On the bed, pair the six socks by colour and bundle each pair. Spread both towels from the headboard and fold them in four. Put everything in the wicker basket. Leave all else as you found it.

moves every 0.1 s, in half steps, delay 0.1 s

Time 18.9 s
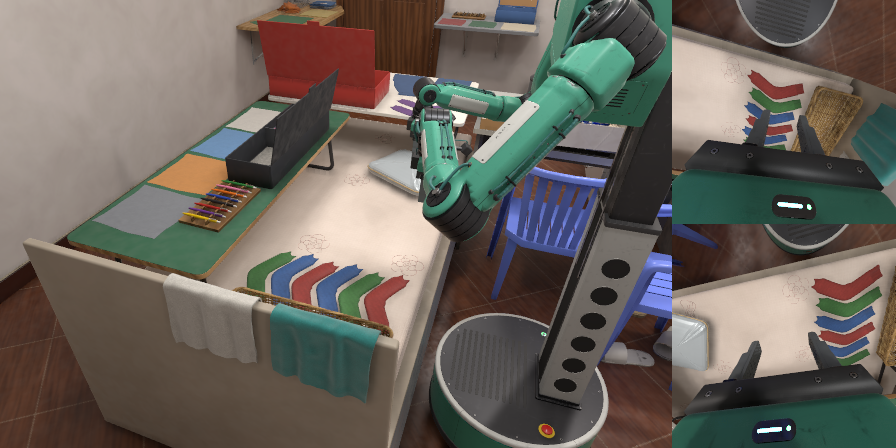C536 R567685611497600502463501407067e659650619 L559678530496600500474499404040e558627438

R424488475504510506500 L415496514500494506500
R424488477503510508500 L413496514503492508500
R424488477503508508500 L413496514503492508500
R424488475503508508500 L415494514503492508500
R424488477505510508500 L415494514501492508500
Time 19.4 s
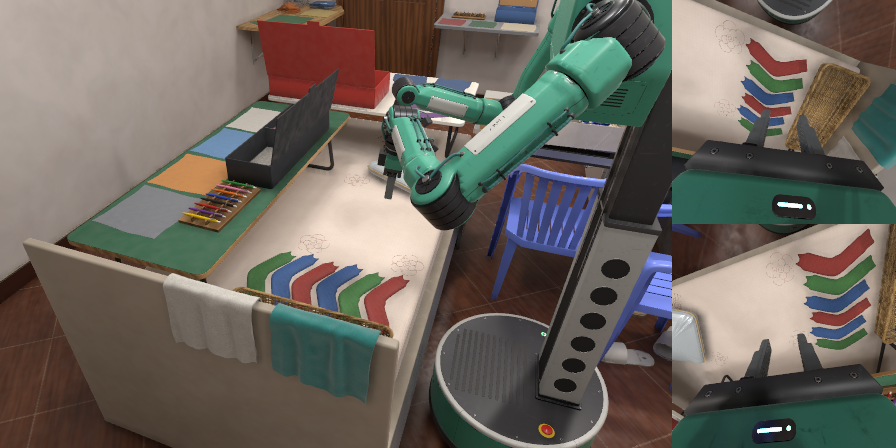C536 R547683604492600505455501411040e640650612 L535678534490600501481499402040e552623442

R424488477505510508500 L413496514501492508500e478482526
R424488477502510506500 L413496514503492508500e478480528
R424488477502510506500 L413494514503492508500
R424486477503510508500 L415496514501492508500
R424486475505508508500 L413496514501492508500
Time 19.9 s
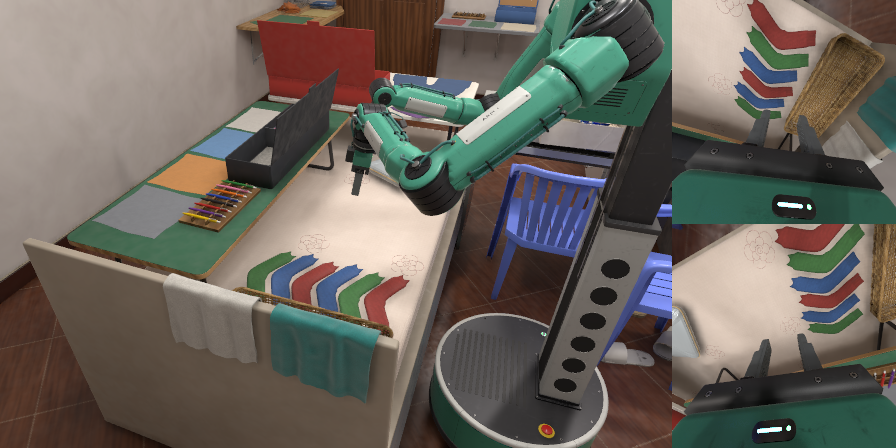C536 R526680598488599509447502415040e623646605 L512677538484599501488499401040e547618448

R424488477505508508500 L415494516503494508500
R424488477503510508500 L415494514503494508500
R424488477503510508500 L415494514503492508500
R426486477503510508500 L413494514501492508500e480476552
R428488479505510508500 L417496514501492508500e480474554
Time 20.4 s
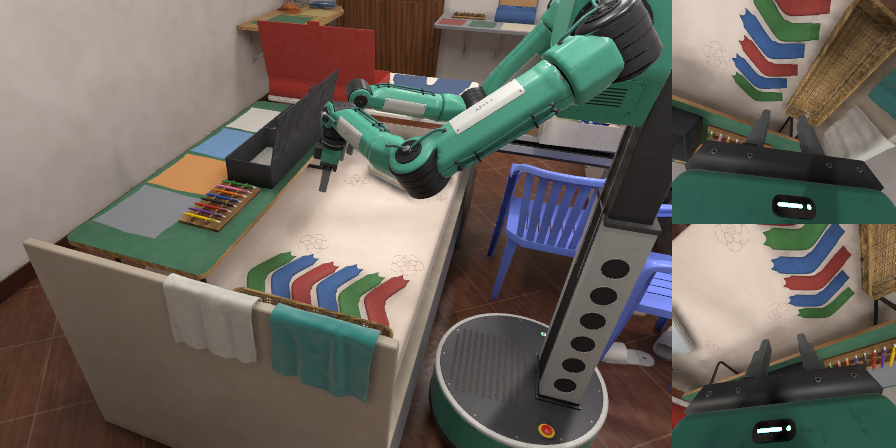C536 R506678592483598513440501420040e606638597 L489676541479598501494500400040e543615458

R441490482 L431494513501494508500
R457490487502504504500 L453496509502496506500
R479492493 L476496504
R496496498500502502500
hold
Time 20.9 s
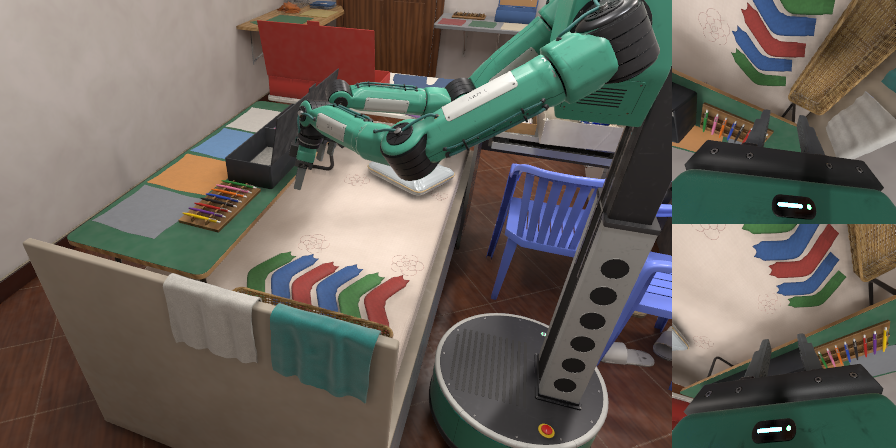C536 R491676588481597517436501424040e595629591 L473676544474597500499500400040e540610467

hold
hold
hold
R504496502 L504498502
L506496502
hold
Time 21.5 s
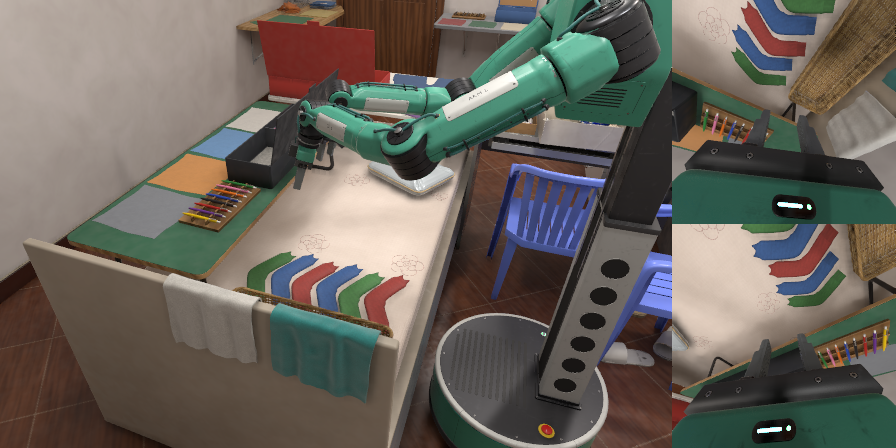C536 R492676588480597517435500424040e595629591 L473676544474597501499500400040e540610467

hold
hold
L502500500
R504504500 L502504502
R504510500e494508504 L502510502e499510510
R504518500e494518504 L504518500e499520508
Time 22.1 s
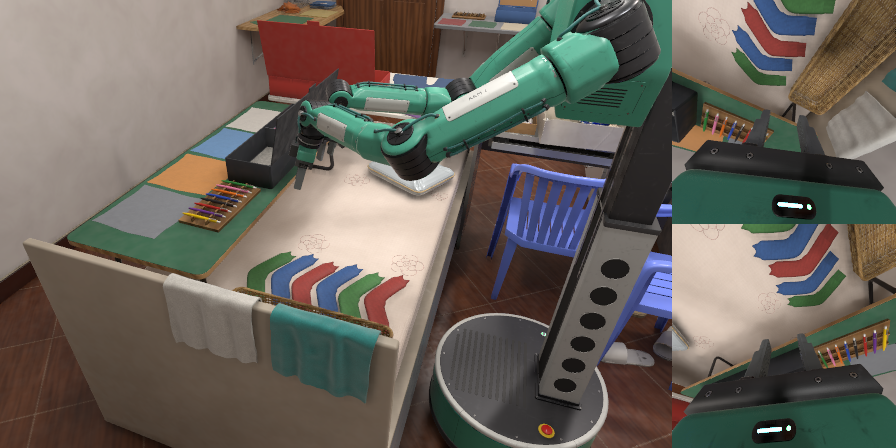C536 R492676588480597517435500424040e595629591 L473676544474597501499500400040e540610468

R502524502e494524502 L502524500e498528506
R502530502e494528498 L502530500e499532508
R502538500e494534498 L502536500e499538510
R502544500e496538498 L504544500e501544510
R502548500e496540498 L504548500e503546512
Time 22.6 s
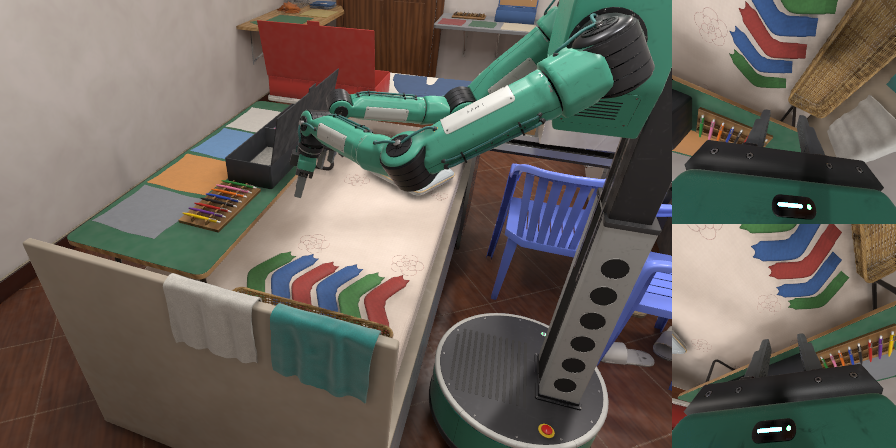C536 R492684588481597517435500424040e595637592 L473684544474597501499500400040e540618468

R502550500e496540498 L502550500e503546512
R502546500e496540498 L502544500e501542510
R502544500e496540500 L502544500e501542510
R504540502e496540500 L502540500e499542508
R504540502e496540500 L502540500e501542508
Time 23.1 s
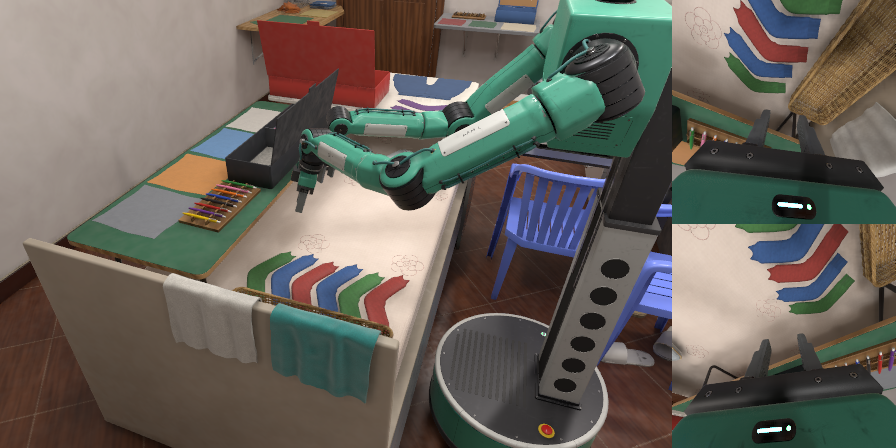C536 R492697588480597517435500424040e595649592 L473697544474597501499500400040e540630468

R502540500e494538498 L502540500e501542508
R502540500e494538500 L502540500e501542508
R502540500e494538500 L504540500e499542508
R502538502e496538500 L504538500e499542508
R502542500e496538498 L502542500e501542508
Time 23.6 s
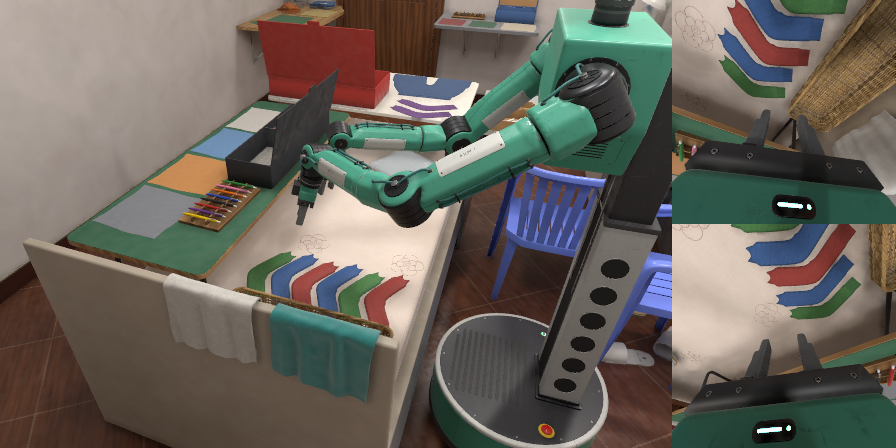C536 R492708588480597517435500424040e595660592 L473708544474597501499500400040e540641468

R502540500e496538498 L502540500e501542510
R502540500e496538498 L502540500e499540508
R502538500e496538500 L502538500e499540508
R504542500e496540500 L502542500e501542508
R502542502e496540500 L502542500e501544508
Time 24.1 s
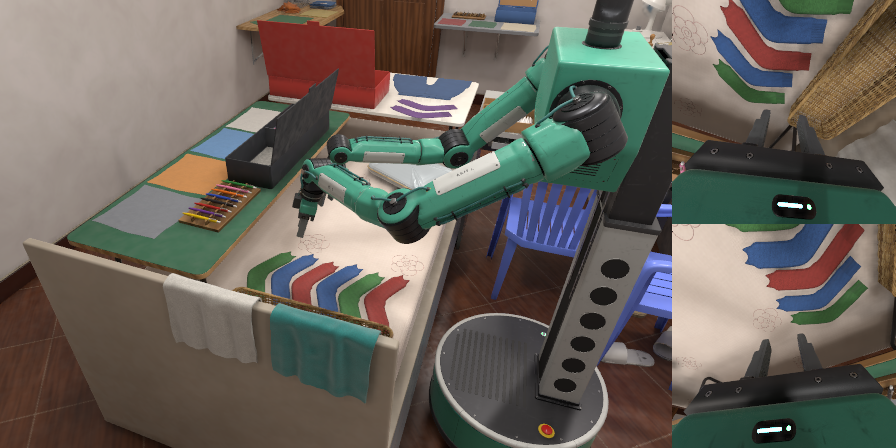C536 R492719588480597517435500424040e595671592 L473719544474597501499500400040e540652468

R502540502e496540498 L504540500e501544508
R502538500e496538498 L502538500e501542508
R502538500e496538500 L502538500e499540508
R502542500e496540500 L502542500e499542508
R502546500e496540498 L502544500e501544508
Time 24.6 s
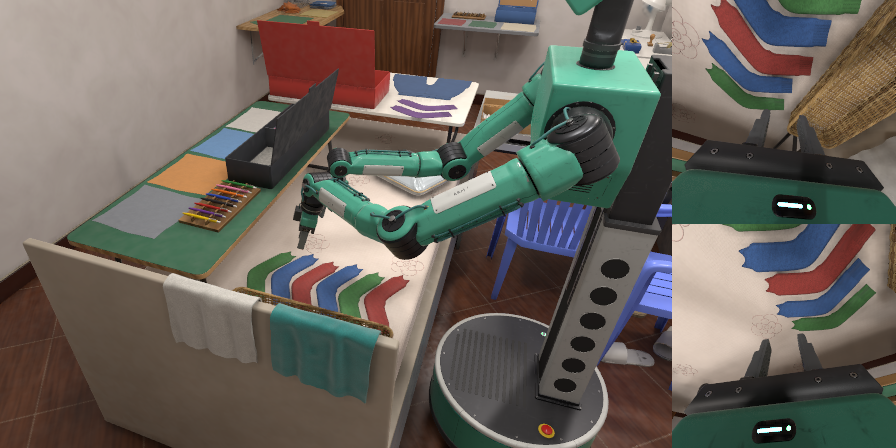C536 R492731588480597517435500424040e595682592 L473731544474597501499500400040e540664468

R502544500e496540498 L502542500e501544508
R502538500e496540500 L502538500e501542508
R502538502e496540500 L502540500e501542508
R502542500e496540500 L502542500e501542508
R502544500e496540498 L502544500e501544508
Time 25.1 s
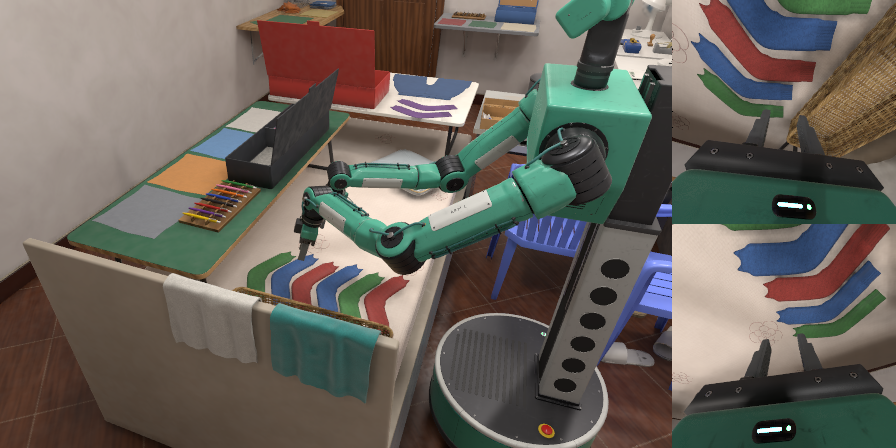C536 R492742588480597517435500424040e595694592 L473742544474597501499500400040e540675468

R502542500e496540498 L502542500e501544508
R502540500e496540500 L504540500e501542508
R502540500e496540500 L504538500e498542506
R502540502e496540500 L502538500e498542506
R502540500e496540498 L500540500e501542508
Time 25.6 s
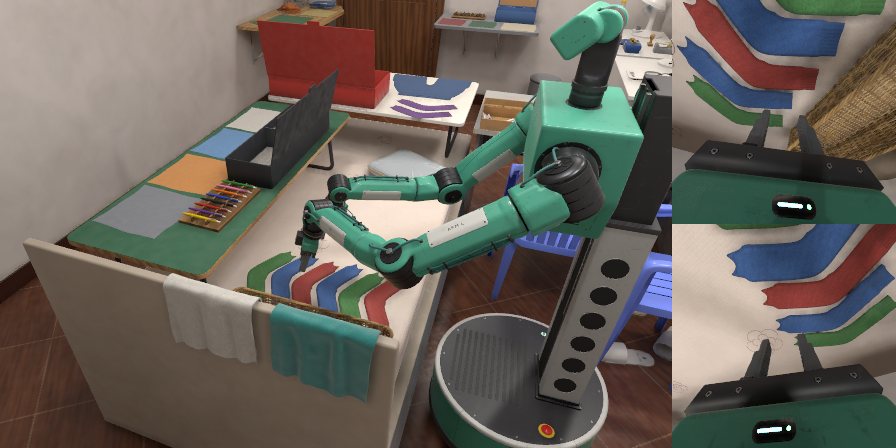C536 R492753588480597517435500424040e595705592 L473753544474597501499500400040e540686468

R502542500e498540498 L502542500e501542508
R502542500e498540498 L502542500e501542508
R502540502e496540500 L502540500e500542506
R502538500e496540500 L502538500e500542506
R502536500e496540500 L502536500e498542506
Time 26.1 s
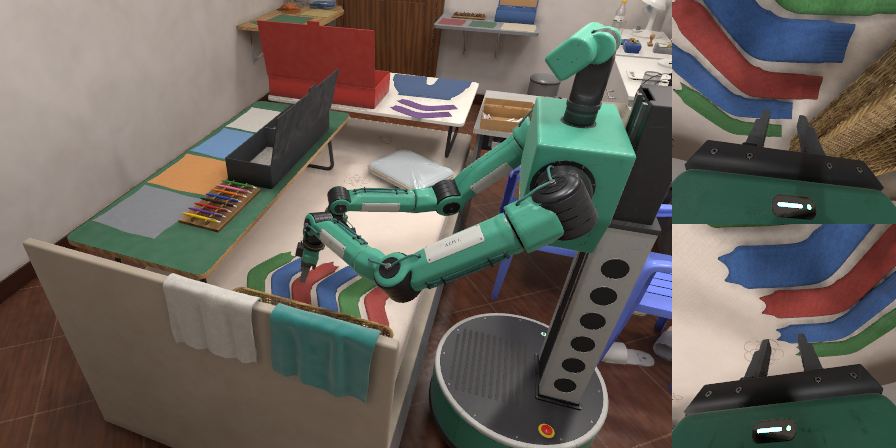C536 R492765588480597517435500424040e595716592 L473765544474597501499500400040e540698468

R502532500e496540500 L502532500e498540504
R502524500e496532500 L502524500e498532504
R502516500e496522500 L502516500e498522506
R502510500e496510500 L502510500e501514508
R502506502
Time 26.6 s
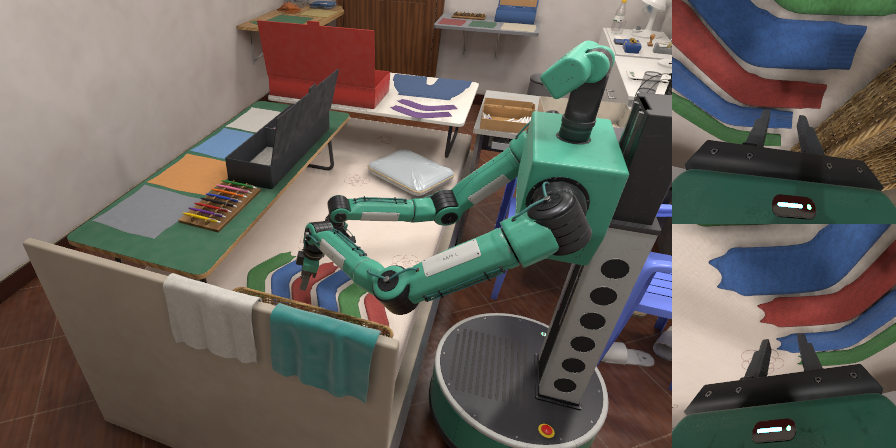C536 R492772588480597517435500424040e595726592 L473772544474597501499500400040e540707468

hold
hold
hold
R502510498 L502512500
R502524494 L502524498
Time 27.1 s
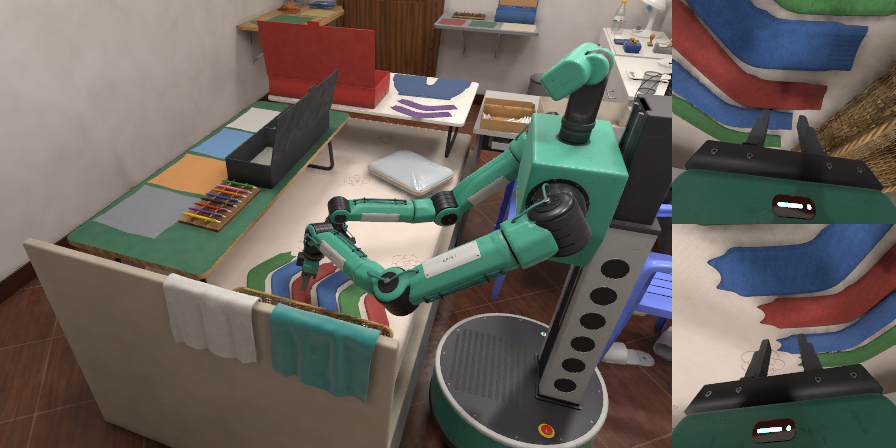C536 R492773588480597517435500424040e595726592 L473773544474597501499500400040e540708468

R503540492 L504540496498498500500
R503548490 L502548494
R503546492 L504546496
R502532494 L504534496
R502516496 L504516498
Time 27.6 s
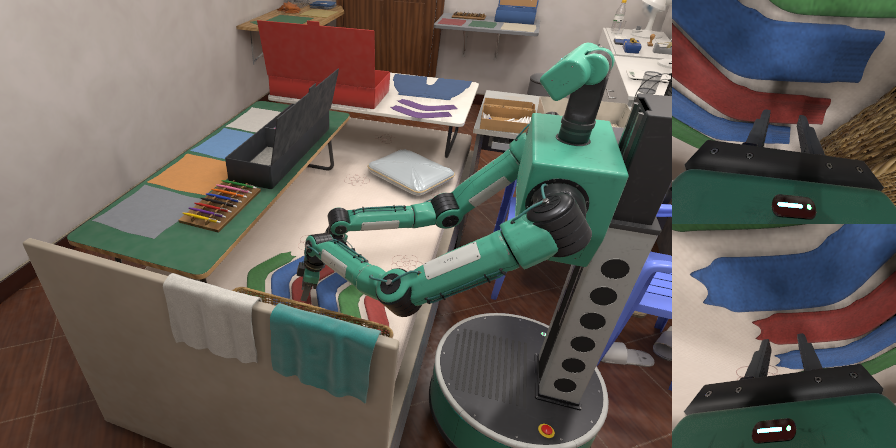C536 R492784586481597517435500424040e595727590 L474784543474597499500499400040e542711470

hold
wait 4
L500498498
hold
hold
hold
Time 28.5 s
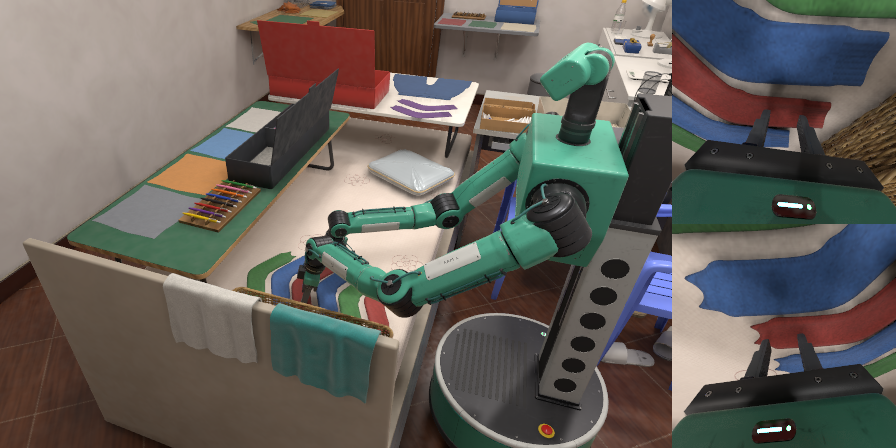C536 R492786586480597517435500424040e595727589 L474786543474597500500500400040e543712471

R502500500
R502502500 L500500500
R502504500 L500502500
R502504500 L502504500
R502504500 L502504500
R502502500 L502504500
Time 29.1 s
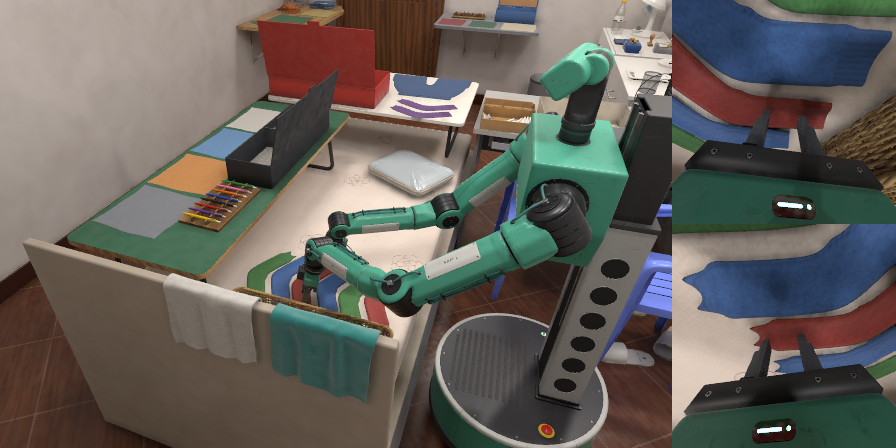C536 R492787586481597517435500424040e595727589 L473787542474597500500500400040e543712471

R502502502 L502504502
R502504502 L502504502
R502506502 L502504500
R502504500
R502502500 L502504500
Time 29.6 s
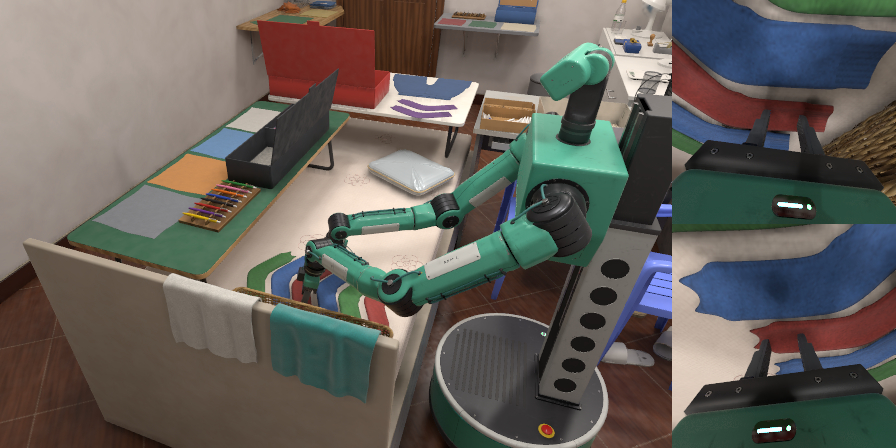C536 R492789586481597517435500424040e595727589 L473788543474597500500500400040e543712472

R502504500 L502504500
hold
hold
L502498500
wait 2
R502500500
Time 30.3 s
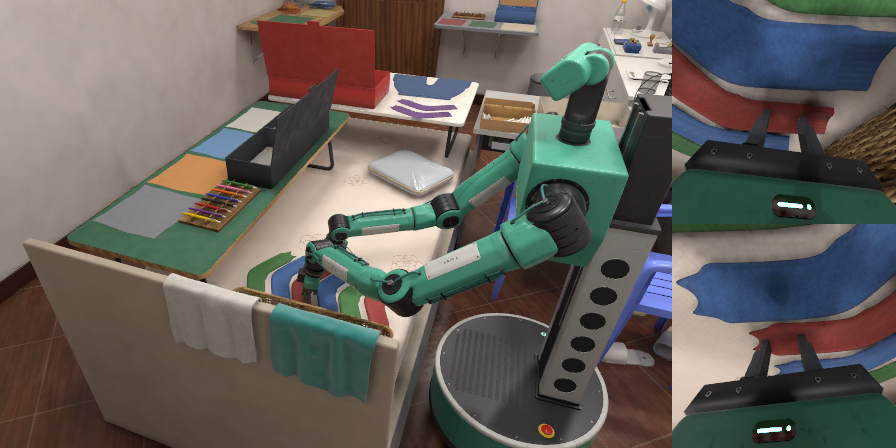C536 R492789586481597517435500424040e595727589 L473789542474597500500500400040e544713472

R502502500 L502502500
R502504500 L502504500
R500504500 L502504500
R502504500 L502502502
R502502502 L502504500
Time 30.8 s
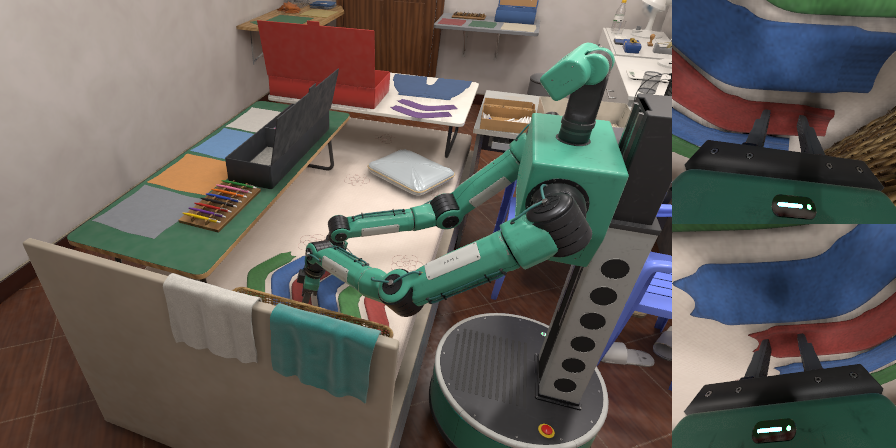C536 R492791586480597517435500424040e595727588 L473790542474597500500500400040e544713472

R502504502 L502504500
L502504500
hold
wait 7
R502504500500500500497 L502504502500500500497
R500504498 L502504504
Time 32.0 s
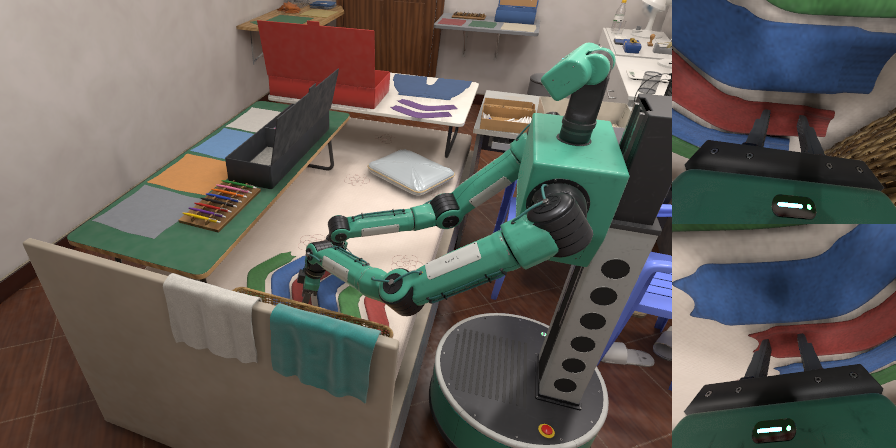C536 R492791586480597517435500424040e595727588 L474791543474597499500499400041e544713473

R498504496500500500497 L503504508
R496504494 L503504508500500500497
R495504492498500500497 L501502510
R495504492 L501502508502500500497
R497502492500500502497 L503504510
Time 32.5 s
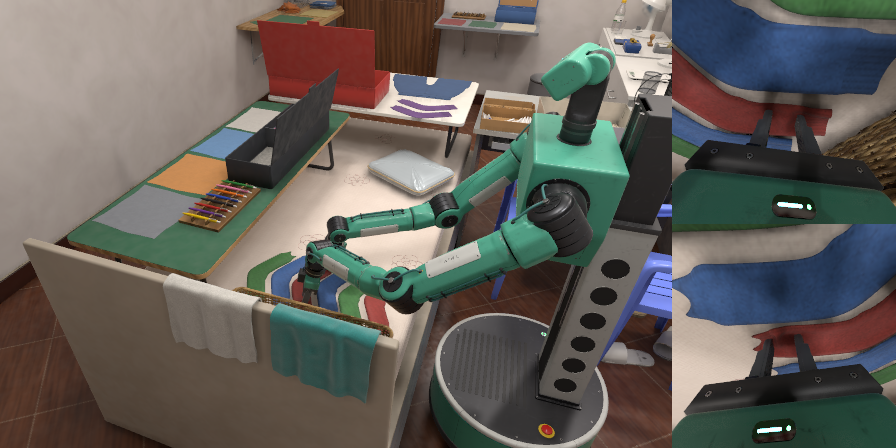C536 R491791585481597517435500424031e593725587 L474791544474597499500499400034e544713475

R497502492500500502500 L503504508500500500497
R495504492500500500497 L503502510
R495504492498500500500 L503502510500500500497
R498504494498500500497
L502502504502500500497
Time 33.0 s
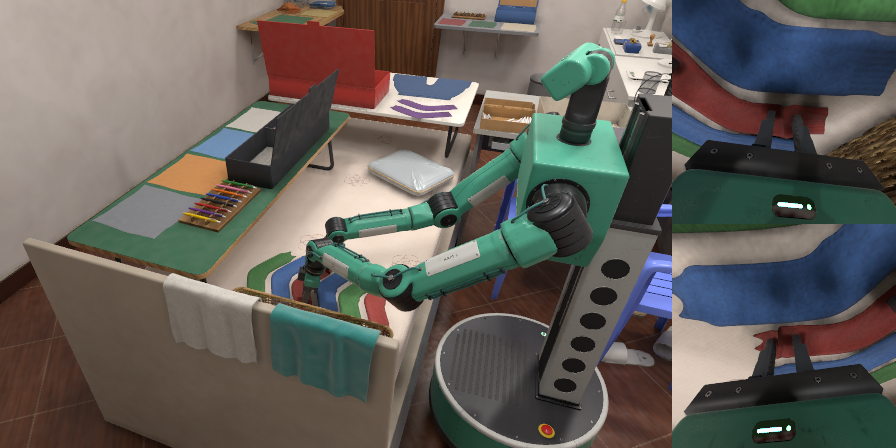C536 R490791583480597517435500424025e592724586 L474791546474597499500499400026e544713477

R502504498500500500497
L500502500500500500497
R502504498500500500497
L502502500500500500497
R504504500498500500497
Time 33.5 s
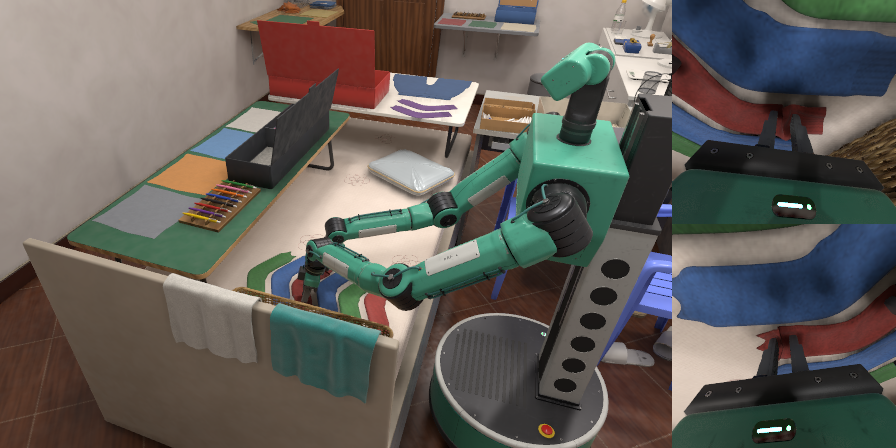C536 R490791583480597517435500424017e592724586 L474791547474597499500499400020e544713477

L502502500500500500497
R504504500500500500497
L502502500500500500497
R502504500500500500497
L500502498500500500497
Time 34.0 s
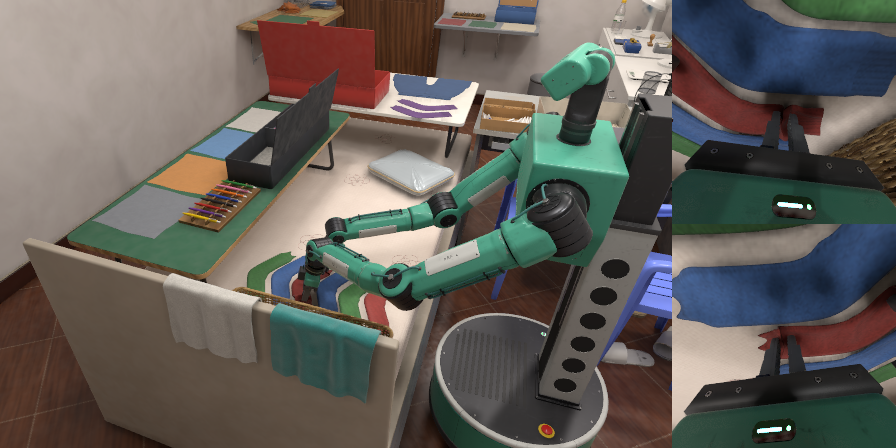C536 R490791583480596517435500424012e592724586 L474791547474597499500499400012e544713477

R502504500500500500497
L502502498500500500497
hold
L500502498500500500497
R504504500498500500497
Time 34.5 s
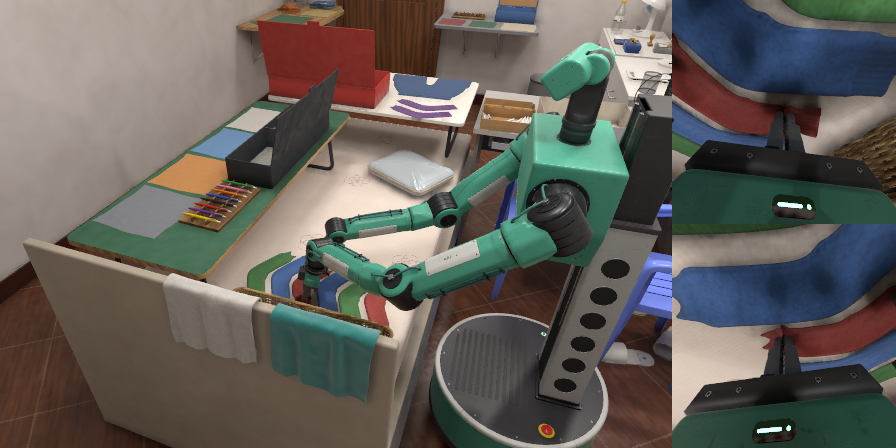C536 R490791583480596517435500424004e592724586 L474791547474597500500500400004e544713477

hold
hold
R502504502500500500504
L502502498500500500504
hold
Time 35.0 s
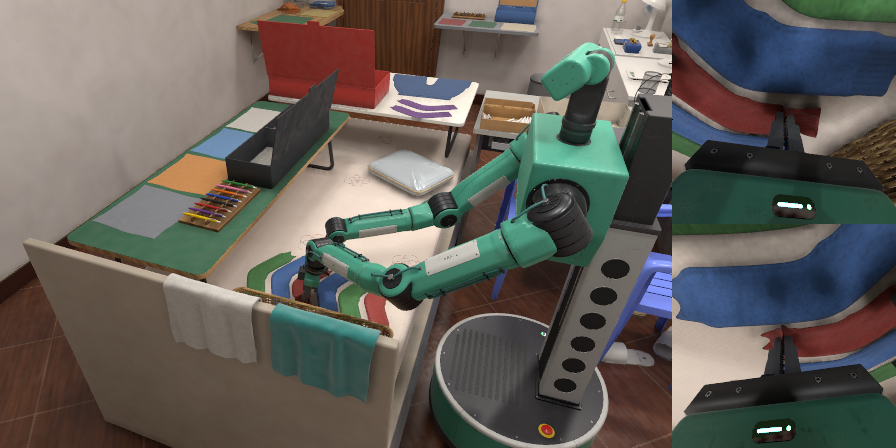C536 R490791583480596516435499424003e592724586 L474791547474597500500500400003e544713477

hold
hold
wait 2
Le515518513
Le525530518
L502502500e528532520
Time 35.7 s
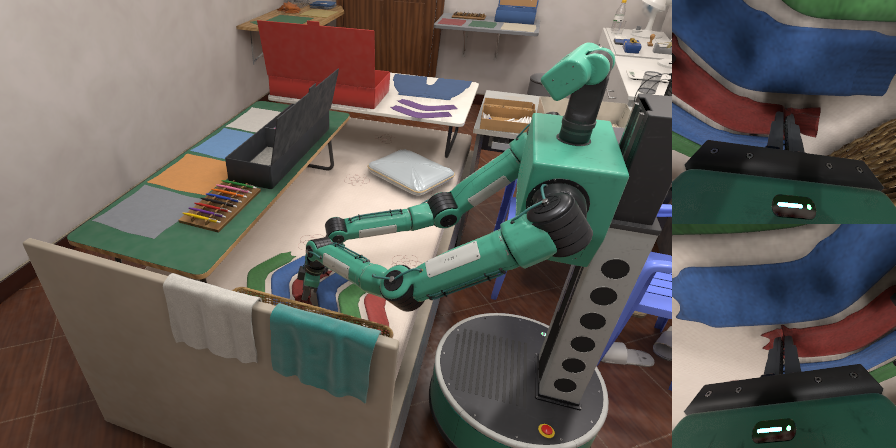C536 R490791583480597516436499424003e592724586 L474791547475597500500500400003e545714478

Le526528520
Le526524520
hold
hold
hold
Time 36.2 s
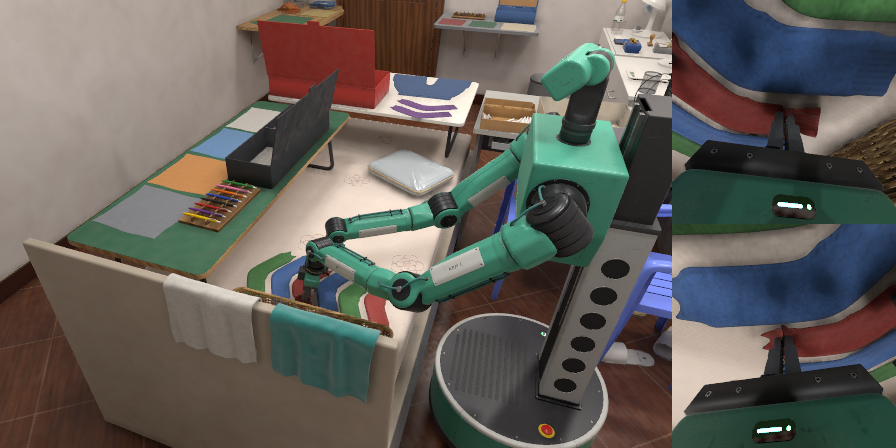C536 R490791583480597516436499424003e592724586 L474791547474597500500500400003e551720481

R504484500 L502482498
R504462500 L502460498
R502434500 L500434498
R502420500 L502420500
R502432500 L504432500
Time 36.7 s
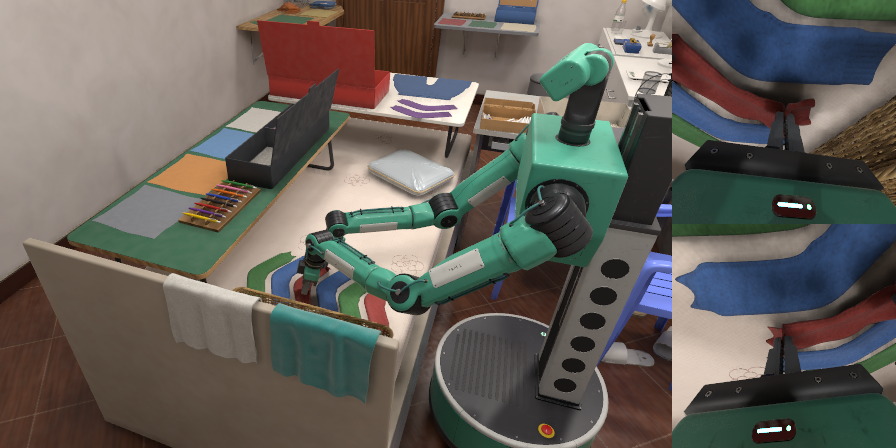C536 R490782583479596516435499424003e593726587 L474781547474597500500500400003e550720478

R506454498 L506454498
R516474495 L516472495
R531484492 L529482492
R549488486 L549490484
R563490479 L563490479
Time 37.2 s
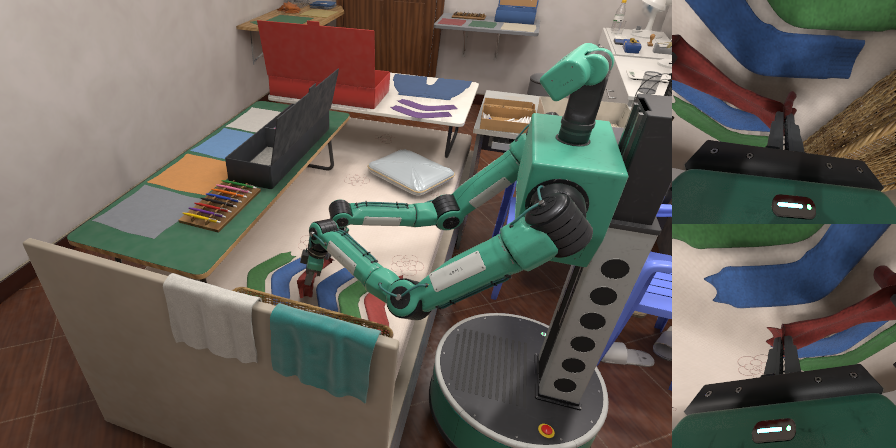C536 R494772581480596516435499424003e595728588 L478772545474597500500500400003e550720474

R576492474500500498500 L576492476
R586494472 L584494474
R592494471e566544503 L592496473
R594496471 L594494471
R596496471 L596496471e534524449
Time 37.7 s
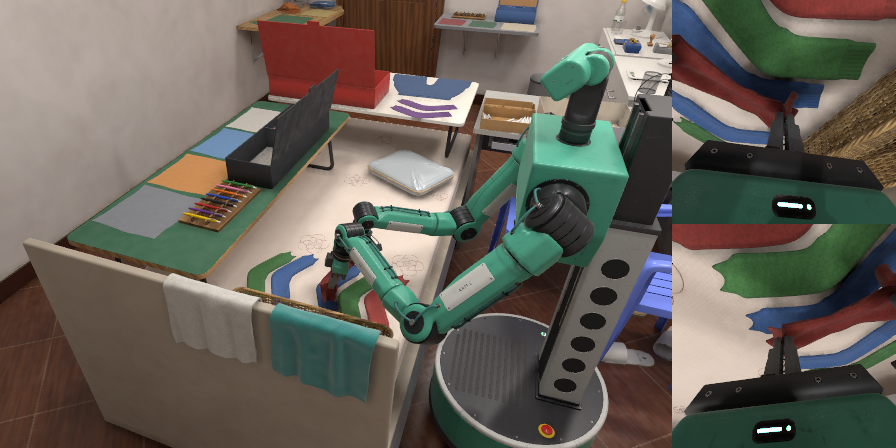C536 R512771576480597517435499424003e611740588 L496771540474597500500500400003e558729461

R594498471 L594498471
R588498474 L586500474
R580502476 L578504476
R573514479 L573514479
R565526479 L567526479
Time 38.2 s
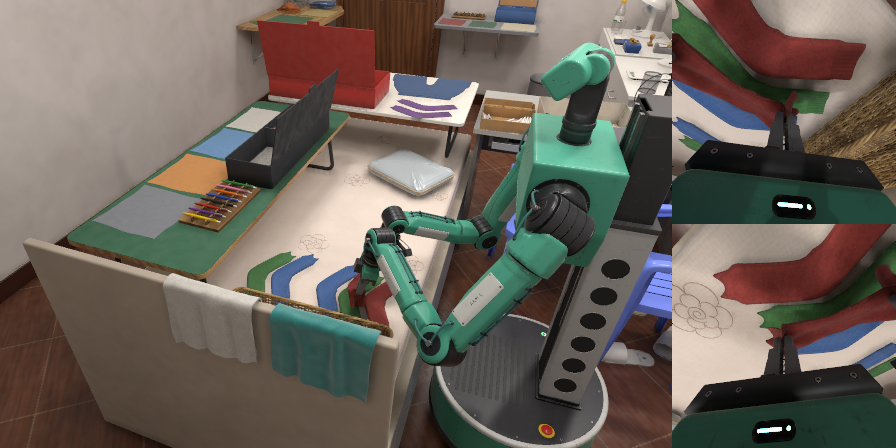C536 R537770568480597517435500424003e629748587 L521770532474597500500500400003e567735449

R551530484 L553530484
R537526487 L537526489
R520514495 L520514495
R508504499
hold
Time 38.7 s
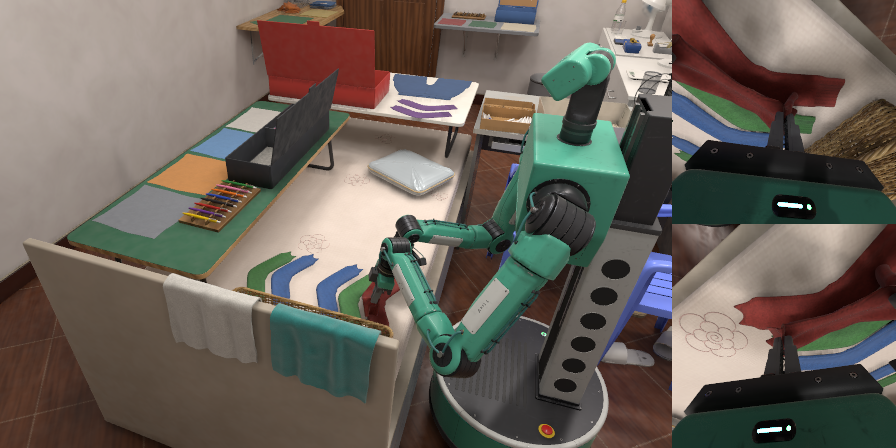C536 R547776565480597517435500424003e640752586 L531776529474597500500500400003e575739443

hold
hold
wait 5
R503502492 L506502494
R507508483 L507508485
R511514479500498502500 L511514481
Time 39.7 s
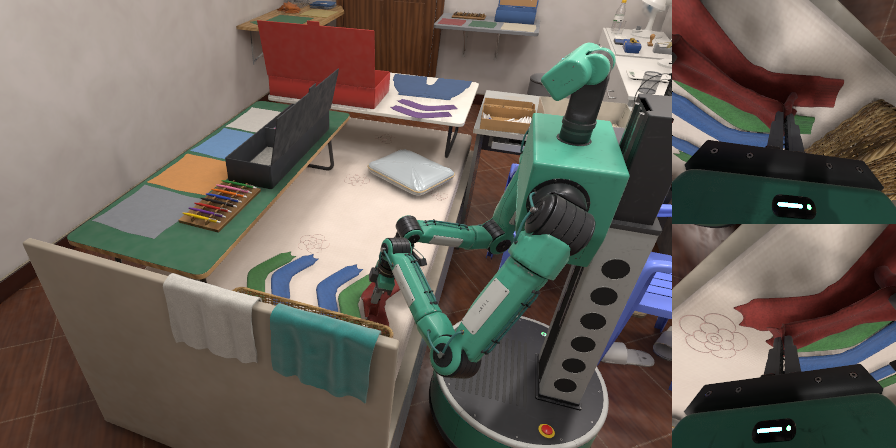C536 R547777564480597517435500424003e641752586 L531777528474597500500499400003e575739443

R511520481498498502500 L513518483e508498477
R511524489 L513522489e507500481
R512526495 L512524495
R512528503e515504513 L512528505
R513528511 L513528511
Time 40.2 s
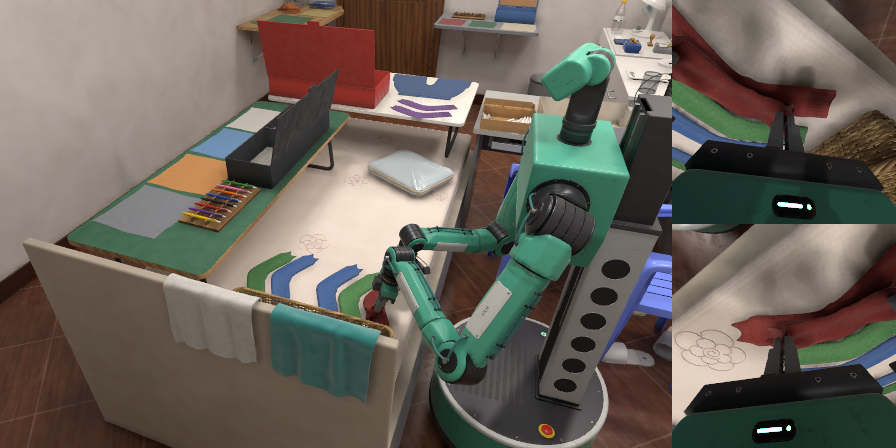C536 R550783561480597516436499423003e644753585 L534782525474597500500500400003e577739439

R509524515 L511524513
R509518511 L507518512
R505510508 L505510508
hold
hold
